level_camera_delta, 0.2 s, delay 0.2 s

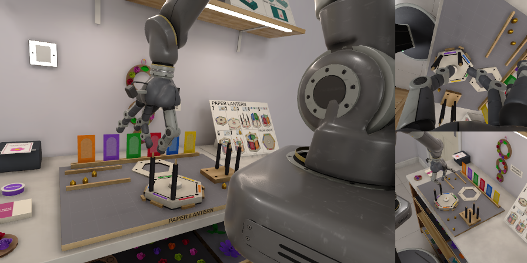R -99 173 595, -4 100 3, -77 -6 63, 27, tips 0 -27 176, 30 122 159, 0 24 178, -30 122 159. Base. Camera 351, 2 21 98, 100 -10 0

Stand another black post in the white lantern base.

R564493548500500500501t500500500i500503498m500500500r500503498
